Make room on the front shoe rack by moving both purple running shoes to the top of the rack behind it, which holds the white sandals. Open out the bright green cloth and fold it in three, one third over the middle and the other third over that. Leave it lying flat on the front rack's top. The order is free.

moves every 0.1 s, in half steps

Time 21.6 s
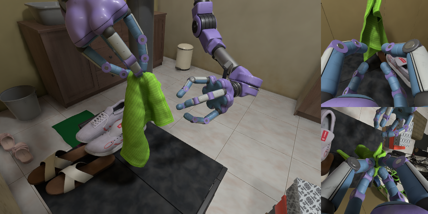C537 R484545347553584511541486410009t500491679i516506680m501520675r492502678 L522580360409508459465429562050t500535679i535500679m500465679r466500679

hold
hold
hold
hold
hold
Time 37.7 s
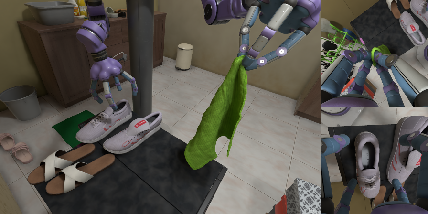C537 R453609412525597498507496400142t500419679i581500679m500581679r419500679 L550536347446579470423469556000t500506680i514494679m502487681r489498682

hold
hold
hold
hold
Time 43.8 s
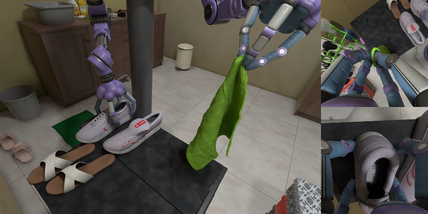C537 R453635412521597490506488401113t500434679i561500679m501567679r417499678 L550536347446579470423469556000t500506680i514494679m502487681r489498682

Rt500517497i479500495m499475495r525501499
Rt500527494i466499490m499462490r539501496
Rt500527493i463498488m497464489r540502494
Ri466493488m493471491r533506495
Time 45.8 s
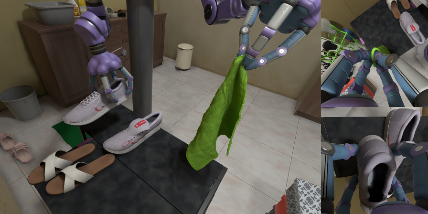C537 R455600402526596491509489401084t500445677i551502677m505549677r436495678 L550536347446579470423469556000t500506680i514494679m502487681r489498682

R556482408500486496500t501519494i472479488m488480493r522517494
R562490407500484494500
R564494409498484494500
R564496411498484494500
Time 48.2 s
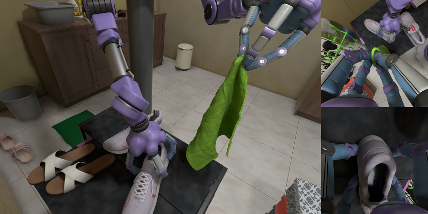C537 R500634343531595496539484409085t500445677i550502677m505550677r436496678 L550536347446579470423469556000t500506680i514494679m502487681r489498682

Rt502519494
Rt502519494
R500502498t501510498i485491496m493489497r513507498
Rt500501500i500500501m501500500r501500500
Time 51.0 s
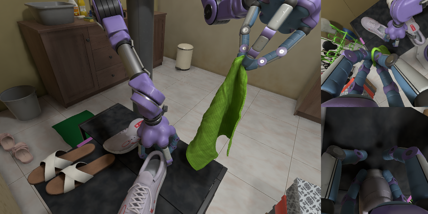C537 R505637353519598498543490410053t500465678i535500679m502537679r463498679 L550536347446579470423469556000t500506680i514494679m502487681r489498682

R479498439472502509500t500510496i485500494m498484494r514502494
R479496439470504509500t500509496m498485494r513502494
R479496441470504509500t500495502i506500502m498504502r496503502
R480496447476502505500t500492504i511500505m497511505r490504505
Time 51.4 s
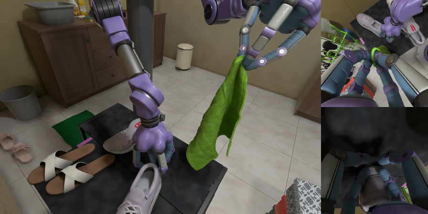C537 R500636339513597477542474413033t500472675i524500674m502525675r474497674 L550536347446579470423469556000t500506680i514494679m502487681r489498682

R484496455482502503500m497514506r487504507
R489498470488502499500r491503504
R495498484494500498500r494503502
Ri501500500
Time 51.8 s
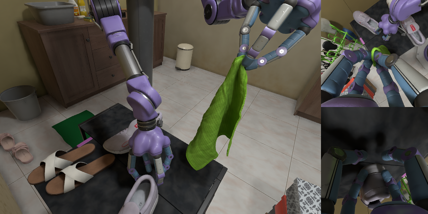C537 R497635332513594469542466416053t500465679i534500679m499538680r463500680 L550536347446579470423469556000t500506680i514494679m502487681r489498682

R500500498
Rm500499499r499502500
Rm501497499r501501500
Rm501497499
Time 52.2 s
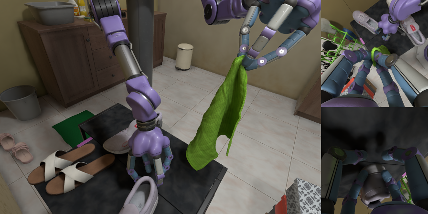C537 R497635332513594468542466416052t500465679i535500679m499537680r462502680 L550536347446579470423469556000t500506680i514494679m502487681r489498682

R502498502r503500499
R504490510504498498500r503499499
R505478518510498496500r503498499
R509460524516496495500
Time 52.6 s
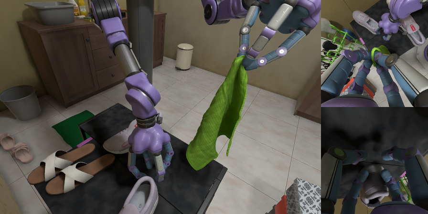C537 R498632334515595473542469415051t500465679i535500679m500536679r464500680 L550536347446579470423469556000t500506680i514494679m502487681r489498682

R511444530520494493500t500492500i508500500m500507499r493499499
R509430532520494493500t500480500i520500500m500519500r481500500
R505422530520494491500t500474500i530500500m500530500r470500500
R503418526520494491500t500468500i536500500m500536500r464500500
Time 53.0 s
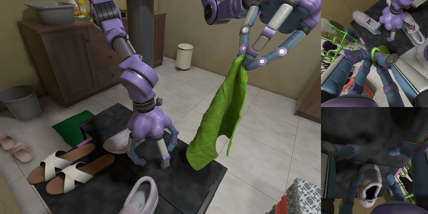C537 R500616342522597487544479413096t500442679i557500679m500558680r443500680 L550536347446579470423469556000t500506680i514494679m502487681r489498682

R497422526520496491500t500463499i538500499m500538499r462500499
R491428532518496491500t500471499i532500499m500531499r468500499
R480438537516496491500t500480499
R466452547514496493500t500491500i509500500
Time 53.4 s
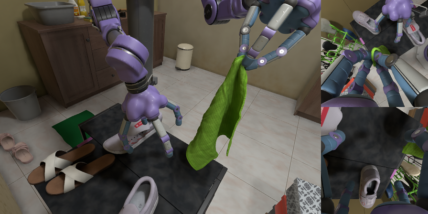C537 R497602349528596499545486412166t500407679i593500679m500593679r407500679 L550536347446579470423469556000t500506680i514494679m502487681r489498682

R456466552512496495500
R452474554510498494500t500499500
R454480554510502494500
R464488554512508493500
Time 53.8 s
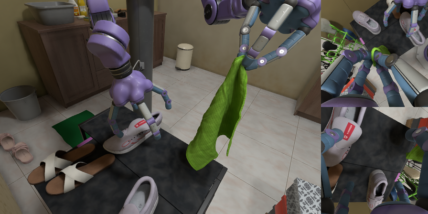C537 R488596361533594505544489411169t500405679i595500679m500594679r405500679 L550536347446579470423469556000t500506680i514494679m502487681r489498682

R474498555516516493500
R482508555520524493500
R488514556520528493500
R490516556520532493500
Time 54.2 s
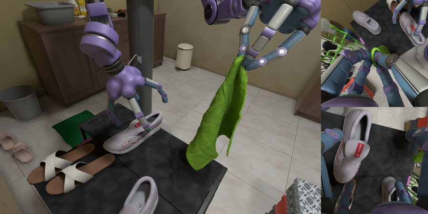C537 R484597373539591510527499404169t500405679i595500679m500594679r405500679 L550536347446579470423469556000t500506680i514494679m502487681r489498682

R490516556520532493500
R492514556518530495500
R492512550516526495500
R494510538512520495500
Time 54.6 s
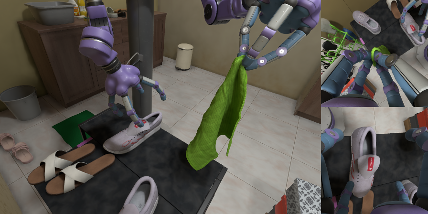C537 R482600385545588512506510401170t500405679i595500679m500594679r405500679 L550536347446579470423469556000t500506680i514494679m502487681r489498682

R495508522508512496500
R500502510504506498500
hold
hold
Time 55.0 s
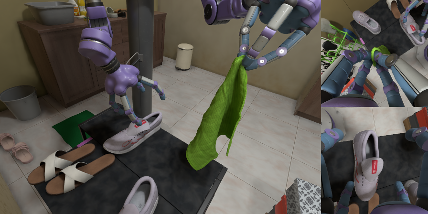C537 R482601387547587512501513401169t500405679i595500679m500594679r405500679 L550536347446579470423469556000t500506680i514494679m502487681r489498682

R500510500 L496498498502496498500
R498522500500500502500 L494498496506492498500
R498538500500500504500 L488496491512484497500
R500548500498500504500 L485494487518478497500
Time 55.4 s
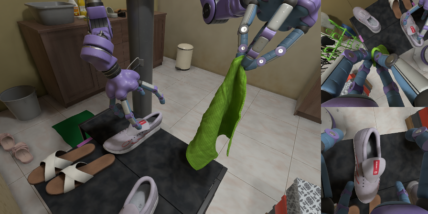C537 R482607387545588512501513401170t500405679i595500679m500594679r405500679 L549535346450582471418467547000t500506680i514494679m503486681r490498682

R500554502498500504500 L481492485520474497500
R500556502498500504500 L481492485520474495500
R500550502498500504500 L481494485520472495500
R498544500 L481494483520472495500
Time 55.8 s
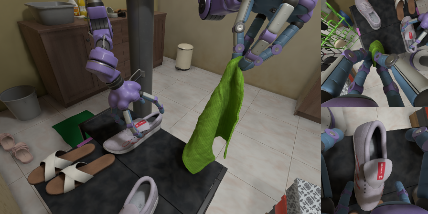C537 R482618387543590511501512401170t500405679i595500679m500594679r405500679 L545534343458587475410464524000t500506680i514494679m503486681r490498681

R498542500 L481492485520474495500
R500540500 L481492485520474495500
R500536500 L481494485520474497500
R500532500 L483494485520474497500
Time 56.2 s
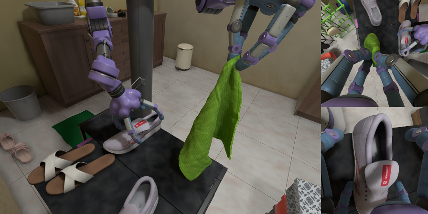C537 R482626387543590511501512401170t500405679i595500679m500594679r405500679 L541533340465592481407464500000t500506680i515494679m503486681r490498681

R498526500 L483492485520474495500
R498518500t500507500i495500500m500493500r506500500 L481492485520474495500
R500512500t500513500i489500500m500487500r512500500 L481492483520474495500
R502510500i489500500m500487500r506500500 L483494483520472495500
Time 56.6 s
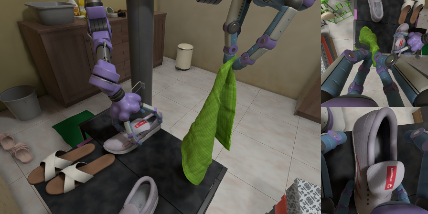C537 R482630387543590511501512401151t500414679i588500679m500585679r411499678 L537531337471595490408469476000t500506680i515494679m504486681r490498681

R502508500t500507500i488500500m500487500r498501500 L481492483520474497500
R500508500t500504500i488500500m500487500 L483494485518476497500
R500512502t500503500i488500500m500495501 L488496489514482497500
R500516504t500505500i488500500m500502500 L492498494508488498500
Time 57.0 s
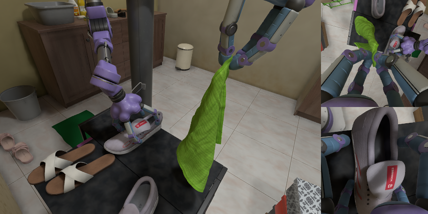C537 R482631386541590511501511401137t500420679i574500679m501576679r413497678 L534530334474597498412476459000t500506680i515495679m504486681r490497681

R500514504500500498500t500507500i488500500
Rt500508500i488500500
R500512504t500507500i502500500
Rt500503500
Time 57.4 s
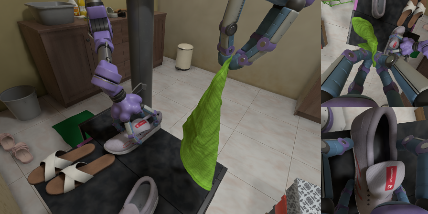C537 R482631386540591510500511401130t500429679i569501679m500579679r413497678 L534530334474597498413476457000t500506680i515495679m504486681r490497681

Rt500504500
Rt500504500i502499500
Rt500505500
Rt500505500
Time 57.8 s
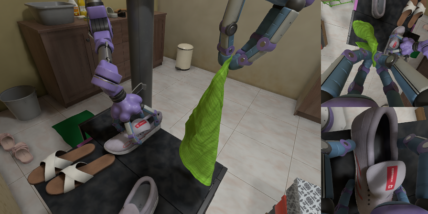C537 R482631386540591510500511401126t500434679i572500679m500580679r414497678 L534530334474597498413476458000t500506680i515495679m504486681r490497681

Rt500505500
Rt500505500
Rt500505500
Rt500505500
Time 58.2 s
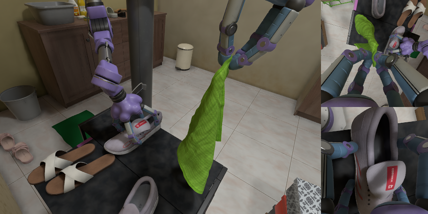C537 R482631386540591510500511401120t500440679i572500679m500580679r414497678 L534530334474597498413476458000t500506680i515495679m504486681r490497681

Rt500505500
Rt500504499i492500499m500492500r509503501
Rt500513496i477500496m500475498r525503500
Rt500522493i463500492m499461495r540503497
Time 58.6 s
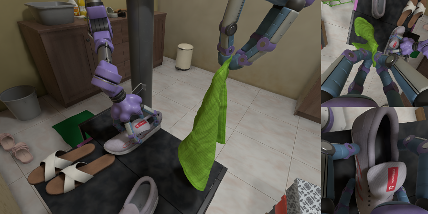C537 R482632387541591511500512401108t500445678i568503678m503573678r421496679 L534530334474597498413476458000t500506680i515495679m504486681r490497681

Rt500524492i460498490m497461493r540503495
Ri464494491m494468494r532507496
Ri468489492m492472494r523511497
Ri470487492m491474494r520513497
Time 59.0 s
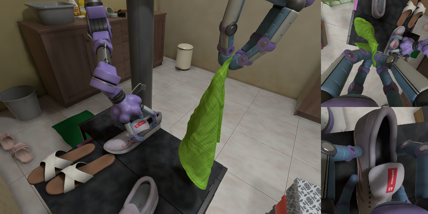C537 R482632387542590512501513401092t500451676i559506677m505563678r434492678 L534530334474597498413476458000t500506680i515495679m504486681r490497681

Rt500516495i471486492r520513497
hold
Ri472485492m492477495r520514497
Ri472484492r520515497
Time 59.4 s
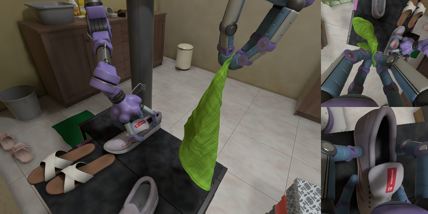C537 R482632387542590512501513401091t500451676i559505677m504562678r434493678 L534530334474597498413476458000t500506680i515495679m504486681r490497681

R498504502i472483492
R500496502i471482491r520516496
R500484500
R498464496i472482491m491478494
